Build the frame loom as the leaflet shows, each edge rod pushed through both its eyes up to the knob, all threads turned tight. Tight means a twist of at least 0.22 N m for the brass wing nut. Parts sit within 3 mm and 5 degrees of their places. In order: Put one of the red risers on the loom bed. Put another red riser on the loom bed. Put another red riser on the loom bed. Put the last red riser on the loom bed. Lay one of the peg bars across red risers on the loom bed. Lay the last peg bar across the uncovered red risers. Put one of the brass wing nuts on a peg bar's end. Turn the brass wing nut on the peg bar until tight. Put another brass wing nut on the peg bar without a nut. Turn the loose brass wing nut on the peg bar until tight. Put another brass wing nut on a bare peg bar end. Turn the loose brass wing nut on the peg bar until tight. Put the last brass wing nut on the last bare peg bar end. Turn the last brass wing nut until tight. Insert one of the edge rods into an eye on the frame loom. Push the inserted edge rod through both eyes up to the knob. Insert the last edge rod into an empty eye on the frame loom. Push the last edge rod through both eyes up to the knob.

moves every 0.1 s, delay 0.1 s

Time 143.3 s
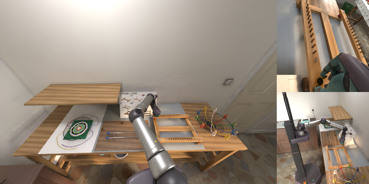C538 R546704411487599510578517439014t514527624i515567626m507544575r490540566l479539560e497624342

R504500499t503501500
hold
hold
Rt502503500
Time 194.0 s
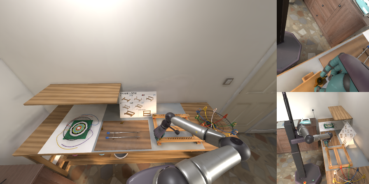C538 R546704347515598509418517446012t516527624i515566625m506543574r490540566l479539560e611621296

R501489498500427500500t499500500e481492538
R502487498500423500500e479488537
R502485499500421500500t499499500e478482534
R502487499500421499500e481482528
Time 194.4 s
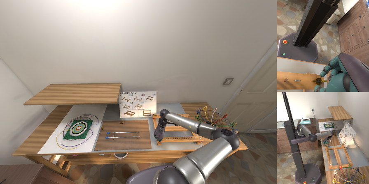C538 R547700346503598518480518404012t515528624i515567625m506543574r490540566l479539560e606617308

R502489500500421499500e482481523
R502492500500422499500e487480515
R501495501499422499500e488478511
R501497501499422499500e495477502
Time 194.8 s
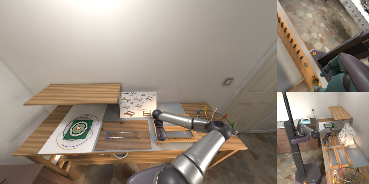C538 R547697347489598514562518424013t515527624i515567625m506543574r490540566l479539560e601611313

R500499501500421499500
R500500501500421500500e504476486
R500501501500421500500
R499504501500422500500e512478471
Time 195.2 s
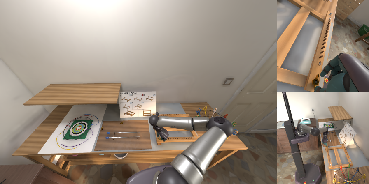C538 R547697347482598500598518500013t515527624i515567625m506543574r490540566l479539560e601603310

R498510501500422499500e515481467
R498514499e512495478
R499517498501495500500e502515503
R500514497501540500500e494531524
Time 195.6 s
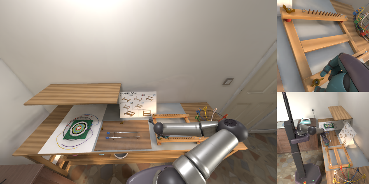C538 R547700347488598488571517568013t515527624i515567625m506543574r490540566l479539560e605600304

R501510497501567500500e490537532
R500504497500576500500e490538528
R500501496500579500500e490537522
R499500496499580500500t501501500e495533514
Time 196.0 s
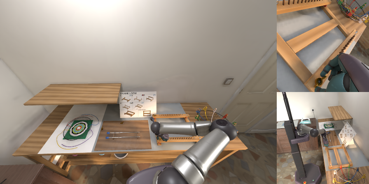C538 R547704347482598499598518508014t514526624i515567625m506543574r490540566l479539560e602612312

R498500496499580500500e497531508
R498500497499580500500e503529499
R497500497499580500500
R497499497499579500500t502501500i500499500e511524485
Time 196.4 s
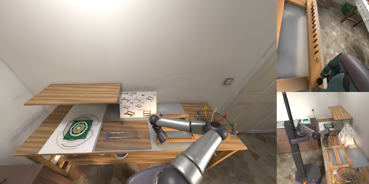C538 R547704346488598513568518429014t514526624i515567625m506543574r490540566l479539560e602622313

R497499498499579500500
R497499499500579500500e518522470
R497499500500579500500t502502500
R497499500500579500500
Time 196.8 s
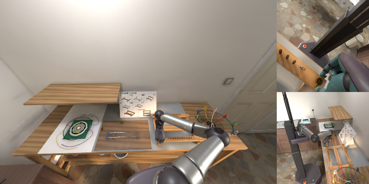C538 R546703346503598517487518402013t515527624i515567626m506543574r490540566l479539560e607628305

R498500500500578501500e521511454
R498499500500565501500
R499499500500542501500
hold
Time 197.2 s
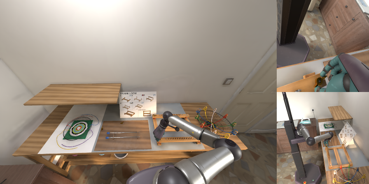C538 R546703347514598510420517443013t515527624i515567626m506543574r490540566l479539560e613630293

R499500499
hold
hold
Ri499499500
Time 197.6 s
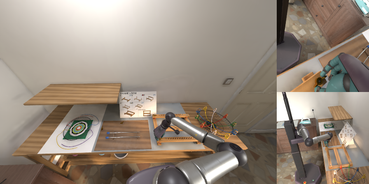C538 R546703347515599508414517451013t515527624i515567626m506543574r490540566l479539560e613630291

Rt501501500
hold
R499500498i500499499
hold
Rt502501500
hold
Ri500501500
hold
R500499499500496500500
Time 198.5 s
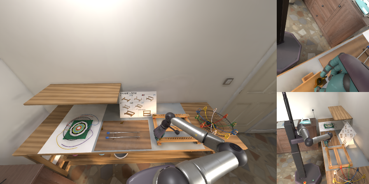C538 R546704346515599508415517451013t515527625i515566625m506543574r490540566l479539560e613630291

R500498498500476500500e494501515
R501496497501452500500t501501499
R501492497501433500500i500500501e483491539
R502488498500424500500e480485542
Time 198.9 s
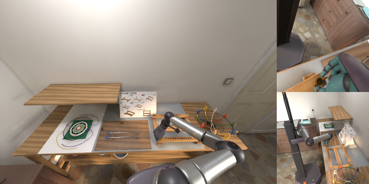C538 R546703346511598513433517428012t516528624i515566625m506543574r490540566l479539560e610629298

R502486499500422499500t499499500e480482539
R502485500500421499500e479467536
R502488500500421499500e481459530
R502490500499421499500
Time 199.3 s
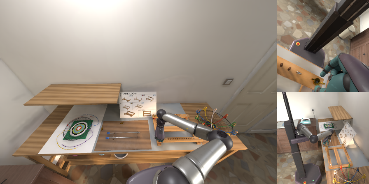C538 R546699346497598518513518403013t516527624i515566626m506543574r490540566l479539560e604621310

R502493500499421499500
R501497501499421500500e493474506
R501498501500421500500
R501499501500421500500e502476489
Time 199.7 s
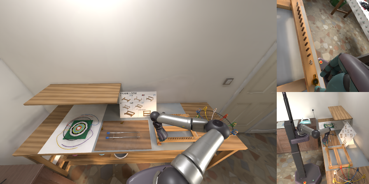C538 R547697346485598509584518449013t515527624i515566626m506543574r490540566l479539560e601611313

R500500501500422499500
R499502502500422499500e511476475
R498507502500421499500
R498512500500429500500e515485467
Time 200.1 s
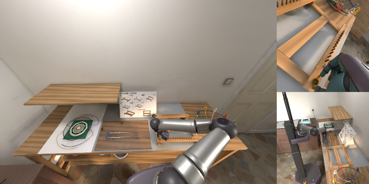C538 R547698347483598494593518532013t515527624i515566626m506543574r490540566l479539560e604602306

R499516498500470500500e507504489
R500516496501518500500e500524512
R500512497501557500500e493538529
R500507497500573500500e489541531
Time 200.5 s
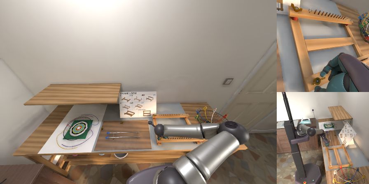C538 R546702347485598490580518557013t515527624i515566626m506543574r490540566l479539560e604606307

R500503496500578500500e490539525
R500501495499579499500e489530521
R499500495499580499500e492516515
R498500496499579500500
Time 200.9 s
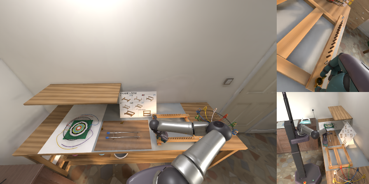C538 R547704346483598505595518476013t514526624i515566626m506543574r490540566l479539560e601616314

R497499497500579500500t501501501i499501499
R497499497500579500500
R497499498500579500500e514520482
R497499499500579500500t501501500
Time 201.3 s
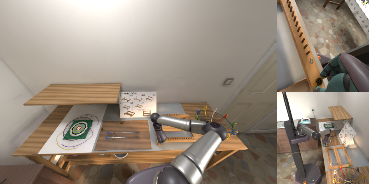C538 R546704346493598516541518411014t515527625i515567625m506543574r490540566l479539560e603621312

R497499499500579500500e520518468
R497499500500579500500
R497500500500579501500e522515456
R498499501500575501500t501501499
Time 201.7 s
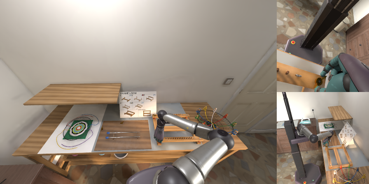C538 R546703346508598516456518412013t515527625i515567625m506543574r490540566l479539560e609625301

R499499500500554501500
R499499500500530500500
R499500499500511500500i500499501
hold
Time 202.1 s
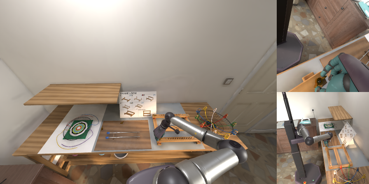C538 R546704347515598508415517450014t514527624i515567625m506543574r490540566l479539560e613627293

Rt502501500
hold
R500499498500486500500
R501497498500463500500e491500522
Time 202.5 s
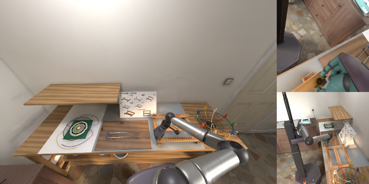C538 R546704346515598508415517451014t515527624i515567626m506543574r490540566l479539560e613627293

R501494497500440500500t502502500
R501490498500426500500t501501500
R502487498500422500500t499500500e480484540
R502485499500420500500e480480535
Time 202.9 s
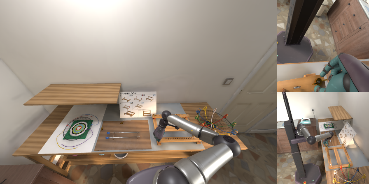C538 R546702346507598516460518410012t516528624i515567626m506543574r490540566l479539560e608624304

R502486499500420500500t499499500e480479530
R502489500500420499500e479462527
R502493500500421499500e483459519
R502495501500421499500e486462512
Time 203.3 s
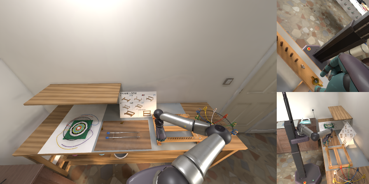C538 R546698346491598516546518413013t515527624i515567626m506543574r490540566l479539560e602614313

R502498501500421499500e492471503
R501499501500420499500
R500499502500420499500e504475486
R499500501499420499500
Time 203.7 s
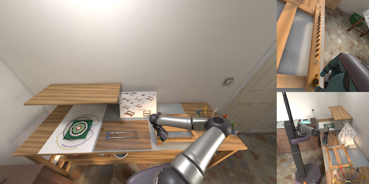C538 R547698347483598504597518481013t515527624i515567626m506543574r490540566l479539560e600605312

R499504501500421500500e513478469
R498510501500421500500e515481465
R499515500500447500500e513495476
R500517497500494500500e504515501
